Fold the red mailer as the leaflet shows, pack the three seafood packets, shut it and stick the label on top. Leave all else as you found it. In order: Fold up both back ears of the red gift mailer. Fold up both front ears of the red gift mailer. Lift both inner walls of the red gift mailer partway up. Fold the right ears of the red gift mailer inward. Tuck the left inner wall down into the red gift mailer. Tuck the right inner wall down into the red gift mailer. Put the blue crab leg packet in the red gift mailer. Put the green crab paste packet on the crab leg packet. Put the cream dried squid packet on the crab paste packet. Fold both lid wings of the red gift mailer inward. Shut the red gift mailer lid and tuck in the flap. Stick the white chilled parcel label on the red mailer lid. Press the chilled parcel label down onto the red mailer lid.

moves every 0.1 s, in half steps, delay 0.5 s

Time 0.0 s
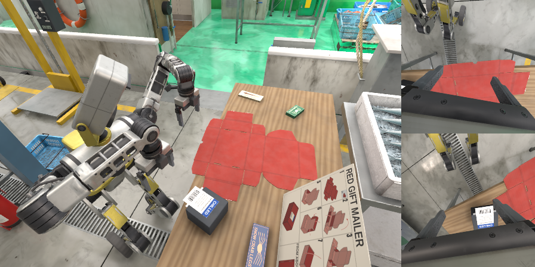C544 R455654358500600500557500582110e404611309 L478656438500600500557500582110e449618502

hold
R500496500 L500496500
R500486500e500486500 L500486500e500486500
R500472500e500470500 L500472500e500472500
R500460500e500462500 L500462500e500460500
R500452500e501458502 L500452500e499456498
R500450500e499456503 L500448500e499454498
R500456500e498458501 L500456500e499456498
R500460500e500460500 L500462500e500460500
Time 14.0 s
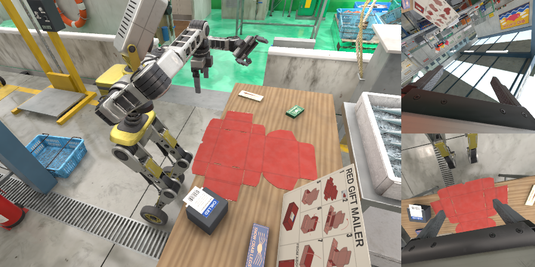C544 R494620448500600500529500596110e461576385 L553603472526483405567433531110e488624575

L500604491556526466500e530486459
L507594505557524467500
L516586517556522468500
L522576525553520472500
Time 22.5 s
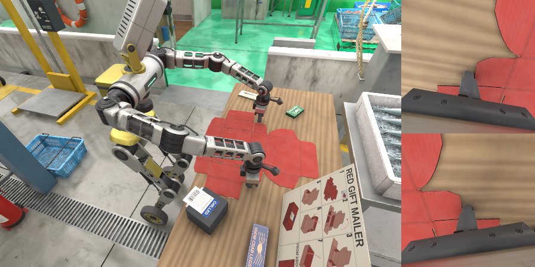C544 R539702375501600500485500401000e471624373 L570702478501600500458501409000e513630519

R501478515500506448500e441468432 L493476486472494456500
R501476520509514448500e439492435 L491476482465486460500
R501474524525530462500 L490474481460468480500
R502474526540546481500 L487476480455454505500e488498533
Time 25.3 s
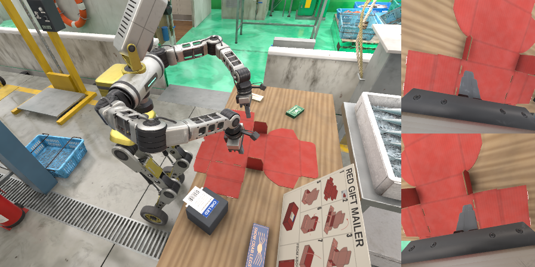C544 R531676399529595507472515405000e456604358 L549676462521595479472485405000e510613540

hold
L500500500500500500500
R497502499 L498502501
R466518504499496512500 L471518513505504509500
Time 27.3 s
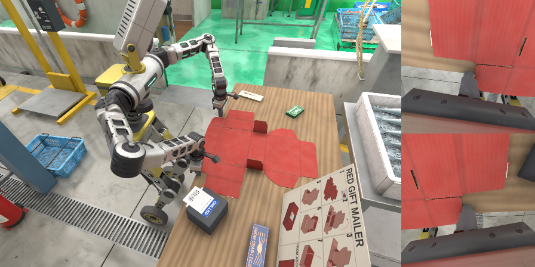C544 R486702393500600500484500401000e442614346 L517702494501600501458501409000e501620559

R504474520508514446500 L492476481462486459500
R503474523522530461500 L491474480457470479500
R501472524539546479500 L488472477455456505500
R504472529548532493500 L490472472458468520500
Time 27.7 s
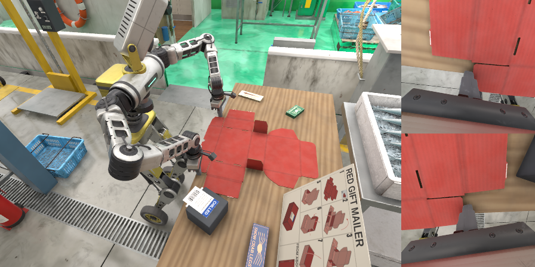C544 R486701393514599496484498401000e440615345 L517701493514599496458502409000e500620561

R512472539547506495500 L488470461459492521500
R516472552533488498500e496488500 L484472445473510517500e503488501
R520476559513482507500e547478511 L486476439492520511500e534486471
R523480565501478511500e577476522 L485480433503524510500e553484447
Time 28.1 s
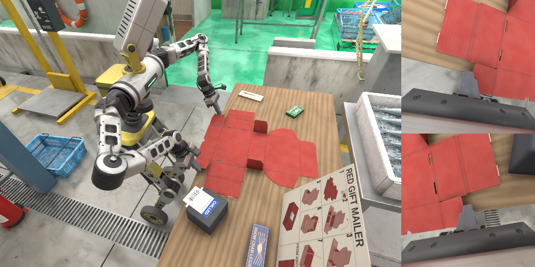C544 R486696395544590497466513407000e428619340 L515696492538590478476486404000e491624571

R523492569497476511500e591480531 L481492431509522509500e568488432
R521510566496482514500e594488541 L482512432512516510500e567494422
R518528560498490517500e591498549 L482530437511510512500e561504418
R515540549493494517500e579508547 L485542451515506510500
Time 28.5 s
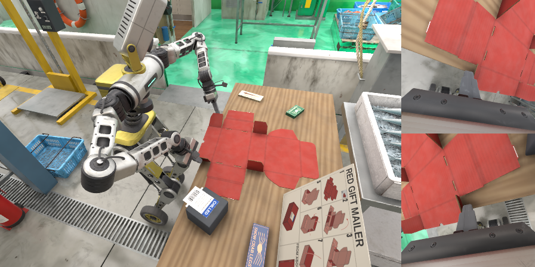C544 R488690404545587519463537415000e421619338 L513690483527588460483463409000e487623575

R510544536489496513500e569512549 L489544467519504506500
R507538521489500508500e550512539 L494540480516502501500
R504524512491500505500e527512522 L497526490510500497500
R509474504500500500500e502488504 L504474491498500501500
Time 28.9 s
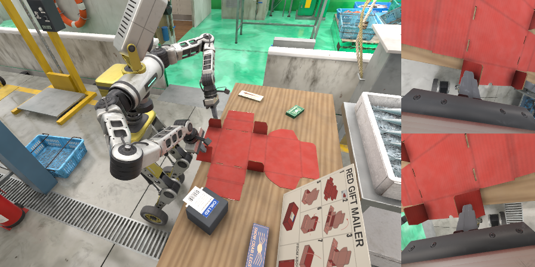C544 R493690418532592523472532409000e440615345 L509690468514592463473468409000e501620560

R520418503512500496500e474462480 L513416486487500505500
R534402475506500494500e466450478 L544400502493498499500
R546418437490502498500 L573418527508498494500
R544446407483502502500 L585444554516500492500
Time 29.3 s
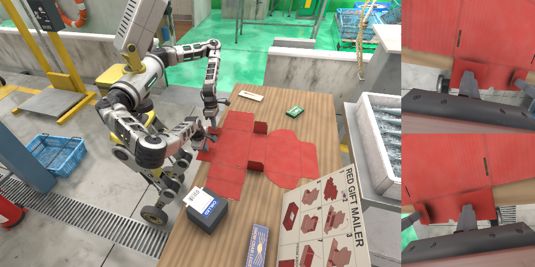C544 R495699425523596516471523407000e456617355 L507699461510596474471478407000e509622544

R525472389480500506500 L580470580520500494500
R509486380484500508500 L573486595517500498500
R498496377487500509500 L564496604516500501500
R491502380488498511500e447504472 L559500607514500501500
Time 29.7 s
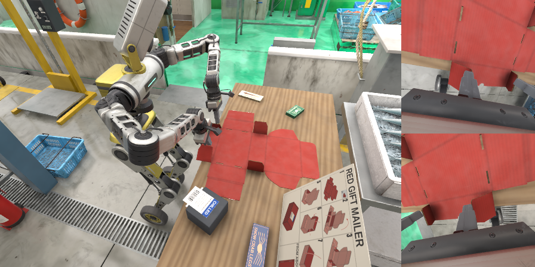C544 R501683422525595518472525407000e452611353 L513683461511595471472475407000e508617547

R490502387489498510500e457500479 L555502600514502501500e473498535
R495500421492500506500 L538502568510502502500
R499500464 L519500531504500500500
R499502489
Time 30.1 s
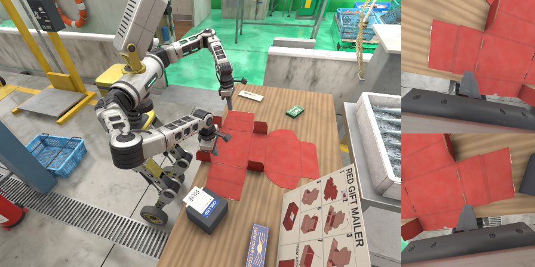C544 R505677397520598506470512405000e443607348 L531677480514598484471488405000e503612555

hold
hold
L500500500
hold
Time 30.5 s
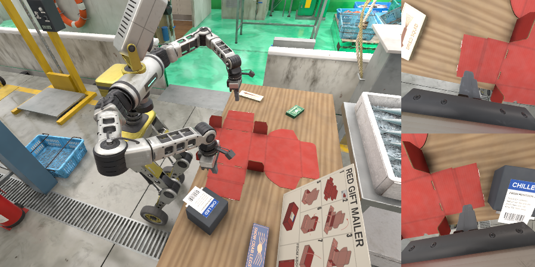C544 R503677377514599500471504404000e434607343 L541677497512599492471496405000e498612563

hold
R514526470499492507500 L534540518507510510500
R526550439499484514500 L564582536515520519500
R532562429499482519500 L558610533512518519500
R527564436499482516500 L536610522506512511500
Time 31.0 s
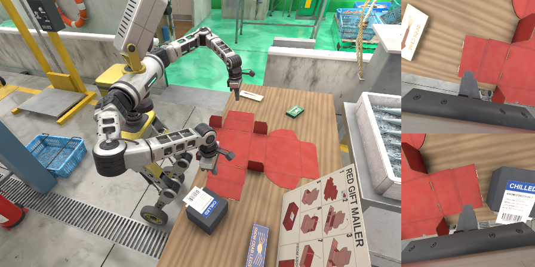C544 R503677376514599499471504404000e433607343 L541677498513599492471496404000e498612564

R518574457500488509500 L515570512
R510582477500494504500 L504524503
R503560492 L501508497502500499500
R501530502 L500512496
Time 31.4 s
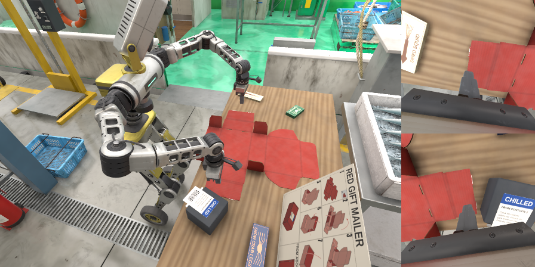C544 R507684367507600500478501402000e436610344 L550689503503600498463500407000e502615559

R504510512 L497510490
R505504518 L495504487499500498500
R505500518500498496500 L495500487497500495500
R504494512499498485500 L498494492493500488500
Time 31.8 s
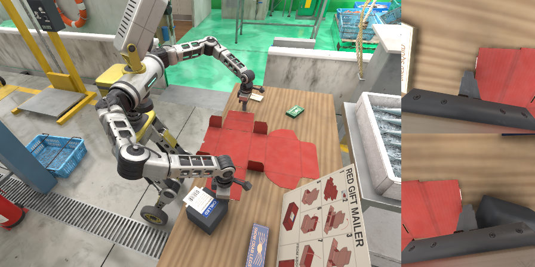C544 R510701359499600501486500401000e444618347 L553701505500600500459500409000e505622553

R503484510497500468500e456484476 L499484494485500472500e478484543
R503472510495502453500e430482467 L497472490478500458500e461484563
R501462515501508445500e416490465 L494464485471492454500
R503460519511518449500 L492460481466482461500
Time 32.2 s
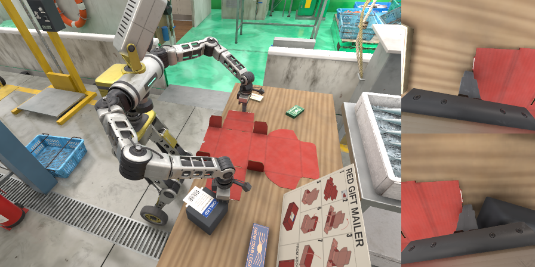C544 R511702360500600500485500401000e446619348 L552702503501600500459501409000e506622552

R503458523527536465500 L491458480460464485500
R502454526540546486500 L489456479456454507500
R504450529546528496500 L489452474458472520500
R510444536544504497500 L488444465461496521500
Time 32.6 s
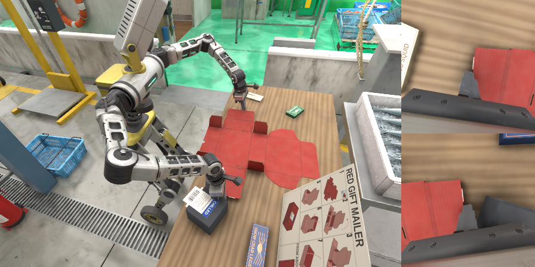C544 R511698361526596495484499401000e436617343 L552698503525596490461501408000e500620561

R515436546533488498500 L488436452473512517500
R518430560522480502500 L486432439484520513500
R522434576513476507500e542476512 L482436423490524512500
R526444588508476507500e559472518 L478444412497524511500e543476453
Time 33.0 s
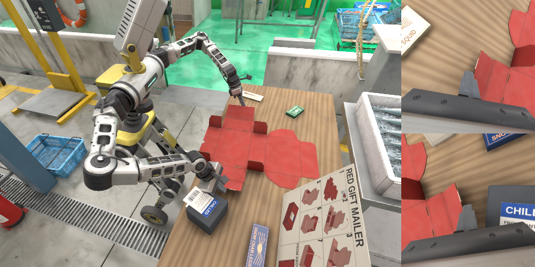C544 R511689364545589504460524411000e423617339 L550689499537589473486476404000e492620571

R527460594504482512500e573472527 L476460407504518512500e550472440
R526478597499490516500 L474478403509512513500e556474421
R527496599492494515500 L474498403515506510500
R528512596487496514500 L474514403518502504500
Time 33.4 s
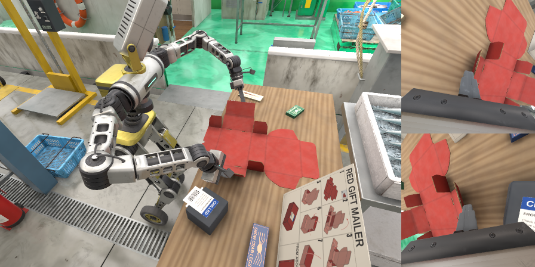C544 R515675375543586527468542415000e422616339 L547675489523586455482458411000e491619571

R525528591487498509500 L474530408515502499500
R521534582488500504500 L476532420511500499500
R504498554488500502500 L477496453512500496500
R488452524486500503500e514454527 L476452485515500494500
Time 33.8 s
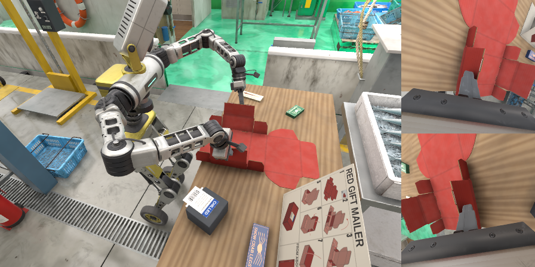C544 R521668396531590532474540412000e438610344 L542668468509590457474460412000e502613558

R480428513486500503500 L475430500515500494500
R481436510486500503500 L478438500514500497500
R488462507490500503500 L487462500510500497500
R496484502 L496482500
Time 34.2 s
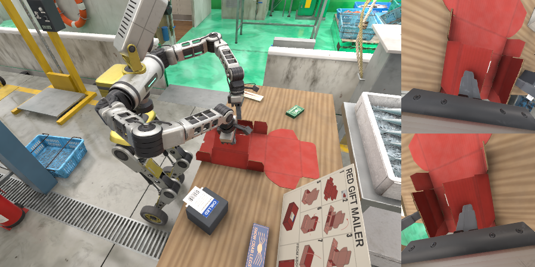C544 R526673415524594523473529408000e456607357 L536673449508594467474470408000e511611537

R500496500498500501500
L502500499501500502500
L500500500
hold
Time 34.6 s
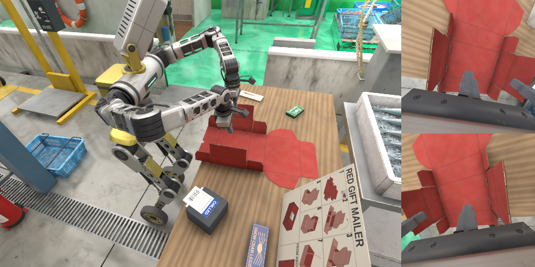C544 R522659418522597513473519406000e458597362 L531660449512597478473482405000e510602532

hold
hold
R517508484493472499540 L453512484505500497500
R533518469484442499540 L406524468513500495500e501478450
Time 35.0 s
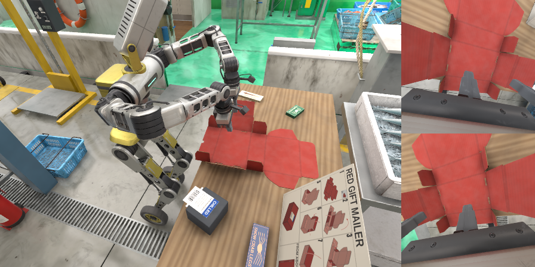C544 R522658418521597511472517405000e458595363 L531659449512597479473483405000e510601531

R538522464481432499540 L390528459516500496500e498472428
R539520466481432499540 L391530460516500496500
R540520465482434500540 L392530458514500497500
R540520465482432500500 L397532450512500496500
R540520465482432500500 L408538438506500499500
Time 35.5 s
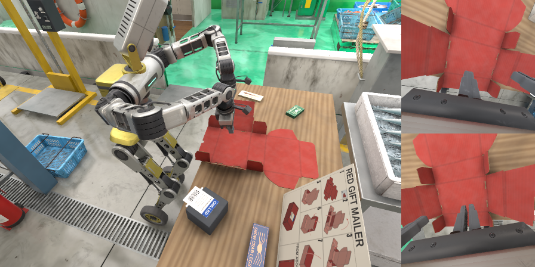C544 R524660416520597511487513402021e458596363 L524660446513597482473486405000e510600529

R539520466483432502500 L418544426503500501500
R539522466486432503500 L423548419
R539524466486432503500 L429554422
R539536466487432505500 L457578444
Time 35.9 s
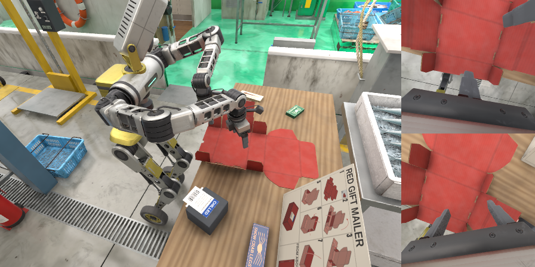C544 R533664408515599506537500407086e463602366 L499667437517598493473498404000e509595511

R534556471488438504500 L486596469
R520588483492460502500 L501576488
R505606493496484502500 L503540496
R499580498498496501500 L502516499
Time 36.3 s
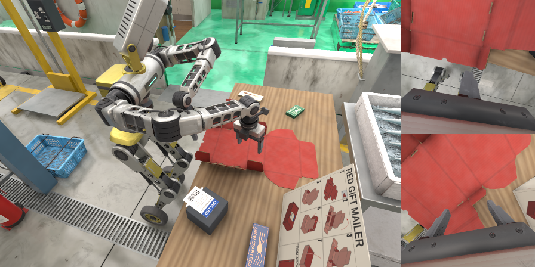C544 R541669400511599501578492438086e468607371 L481677421517598496473501404000e504599487

R496542502 L503506501
R490516503 L509500500
R484502504 L516496496499500498500
R484488504e490480481 L518488495498500492500
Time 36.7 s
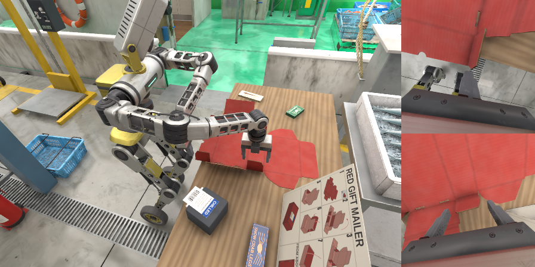C544 R547685395508600498596492472086e473616377 L477694415517598496473501404000e499610475

R480480506 L520476494496500484500
R472476508 L530470493493500474500
R466474509 L540468490490498464500
R457474513 L552472491488498456500e485476488
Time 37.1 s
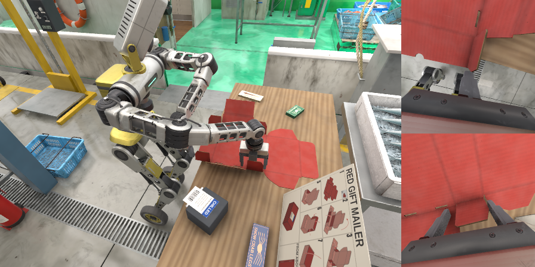C544 R546694395508600497596492473086e474622378 L479695414517598495473500404000e500611475

R450480517502500508500 L560476489488500452500e493502490
R449486518505500513500 L562482490487498450500e501524493
R449492518504500516500 L558486490486498453500e500530491
R446498517504500516500 L552490491488500461500e502530495
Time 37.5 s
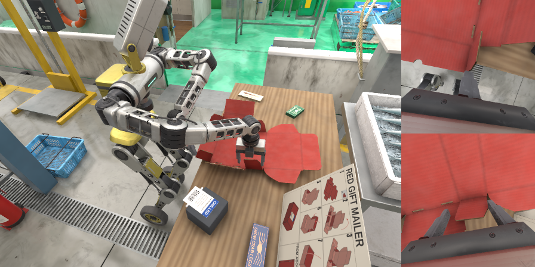C544 R542688396510599497596490472088e471618373 L482690413530595492472500404000e498607474

R447504519505498518500 L552494491491500466500e503530496
R452510516505500518500 L548500493493498474500e508536503
R460516514504500516500 L540506495498498483500e510536506
R466518509 L528510497
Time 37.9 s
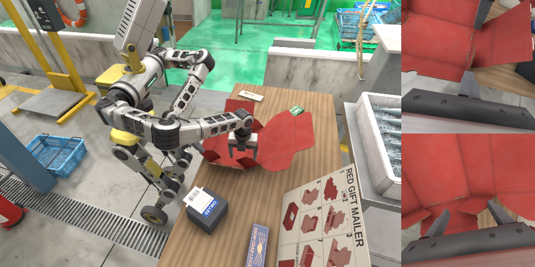C544 R533682399507600498596493472087e467613368 L492684411560578483473500404000e496606472

R472522506502500504500
R483522502498500496500
R489522501497500495500 L503514501501500502500
hold
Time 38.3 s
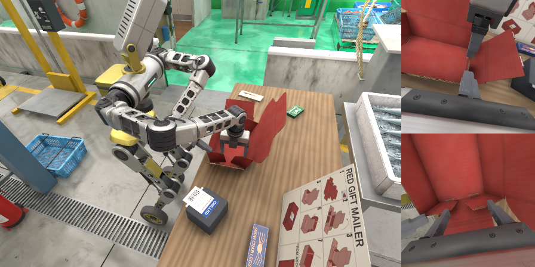C544 R524681403499600500596501472086e465611365 L501681409576562478473499404000e497612471

hold
hold
L502502499500500500500
hold
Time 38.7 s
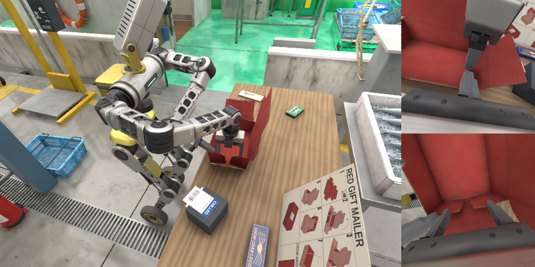C544 R520682404502600499596498472085e463610363 L503681408578559478473500404000e498614472

hold
hold
L502500499500500500500
hold
hold
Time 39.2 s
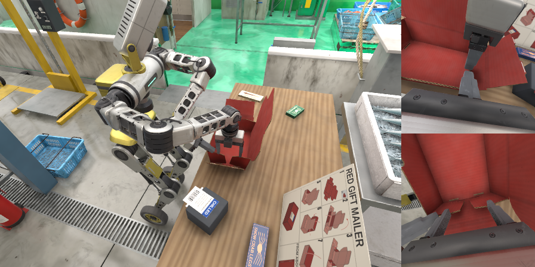C544 R520682404502600500596498472085e462610362 L503680408578558478473500404000e497614472

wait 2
R491524500501500502462 L500502500500500500540
R491524500500500504500 L497496504502500504540
R494524501 L485470531504502512540
R496516502 L478444561502502517522
R496516500 L501446588502500526500
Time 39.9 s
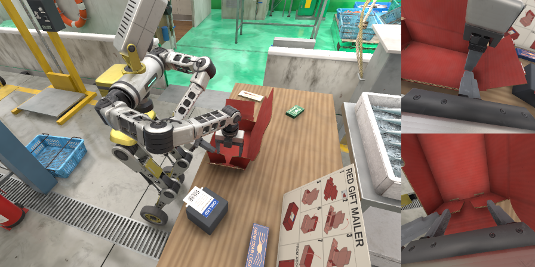C544 R520682404502600500596498472085e463610362 L504680408578558478473500404000e497614472

R496516500 L532458603504500534500
L545466612504502538500
L546468613504502538500e528476673
L548470613504502538500e506484673
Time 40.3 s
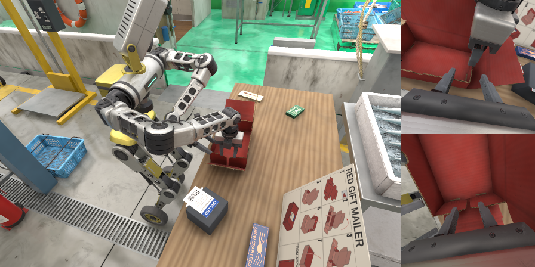C544 R519683404500600500596500472047e463611363 L501676413575563478472499404062e499611474

L554472607502502538500e488502667
R496516500501500502500 L565478601496502531500e473514654
L575486596492502527500
L584492591491502525500
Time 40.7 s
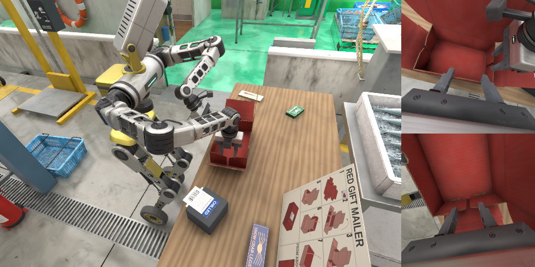C544 R519684404500600500596499472047e463611362 L508666436556580479472495404062e510604502

L588494589490504523500
L583494585491504521500
L574496576491504518500
L548498547495502512500
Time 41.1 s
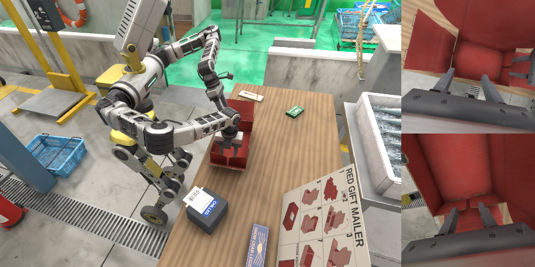C544 R519684404501600500596499472047e463611362 L521661459534591477472486405062e509603539

L520498521497502504500
L505500504
L503502501500500500500
hold
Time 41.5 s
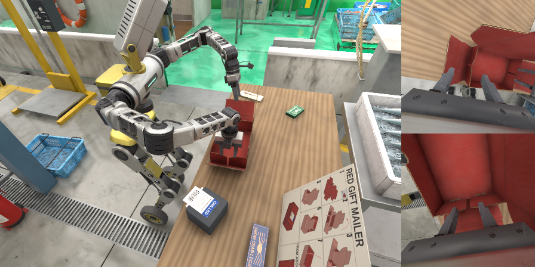C544 R519684404501600500596499472047e463611362 L539659478516594469474474407062e500610559

hold
hold
hold
hold
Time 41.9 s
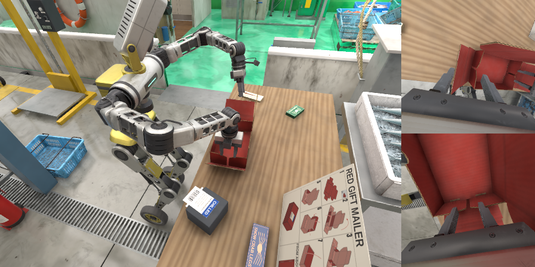C544 R519684404501600500596499472047e463611362 L543658483513593467474471408062e499612562

L501502497
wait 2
L502500499
hold
L509514520496500502500
L518538560492500506500
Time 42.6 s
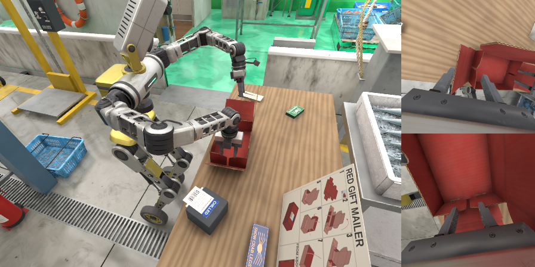C544 R519684404501600500596499472047e463611362 L544659483513593467474471408062e499612562

L524562580487502509500e463532546
L521578570482502509500e468532537
L512592536480500509500e482534521
L499602494479500507500
L492576463484500504500
